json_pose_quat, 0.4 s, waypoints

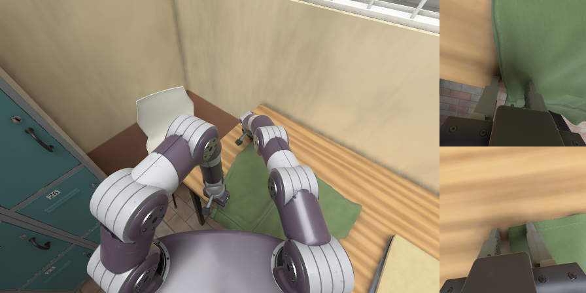R 666 -184 818, 28 -30 -91, -64 -77 6, 43. L 312 10 815, -4 -7 -100, -53 -84 8, 43. Base. Camera 16 0 1612, 60 1 -80, 1 -100 0
{"right": {"position": [0.666, -0.184, 0.818], "rotation": [0.099, 0.922, -0.326, 0.184], "gripper": 0.043}, "left": {"position": [0.312, 0.010, 0.815], "rotation": [0.039, 0.960, -0.276, -0.011], "gripper": 0.043}, "base": [0.000, 0.000, 0.000]}

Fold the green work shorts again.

{"right": {"position": [0.662, -0.188, 0.817], "rotation": [0.100, 0.924, -0.323, 0.181], "gripper": 0.025}, "left": {"position": [0.309, 0.005, 0.813], "rotation": [0.043, 0.960, -0.276, -0.012], "gripper": 0.024}, "base": [0.000, 0.000, 0.001]}
